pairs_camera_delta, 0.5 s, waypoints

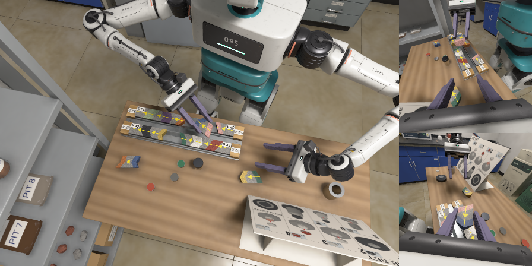R 14 -30 972, 59 73 35, -67 69 -28, 47. L 227 80 942, -67 -7 74, 46 -82 34, 68. Base. Camera 1032, -2 -39 -92

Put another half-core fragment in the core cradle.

R: position x=+61 y=-28 z=+67 rotation rx=+0.2 ry=-8.1 rz=-17.4 grip=-12 | L: position x=+0 y=+0 z=-1 rotation rx=-0.1 ry=-0.1 rz=-0.2 | base forward=+0 left=+0 turn_left=+0.0
